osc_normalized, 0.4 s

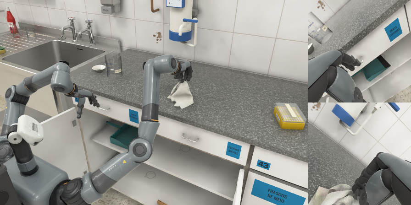R 701 -347 1005, 40 -4 -92, 91 -5 40, 0, tips 15 32 121, 23 40 121, 6 45 123, -13 47 121. L 414 20 867, 0 0 -100, -100 0 0, 96, tips 17 13 122, 29 -106 123, 6 -107 125, -18 -107 121. Camera -314 -818 1544, 72 45 -52, 52 -85 -2

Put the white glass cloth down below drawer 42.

[0.128, -0.006, -0.374, 0.024, 0.287, 0.005, 1.00, 0.000, 0.000, 0.000, 0.000, 0.000, 0.000, 0.000, 0.000, 0.000, 0.000, 0.000, 0.000, 0.000, 0.000, 0.000, 0.000, 0.000, 0.000, -1.00, 0.000, 0.000, 0.000, 0.000, 0.000, 0.000, 0.000, 0.000, 0.000, 0.000, 0.000, 0.000]
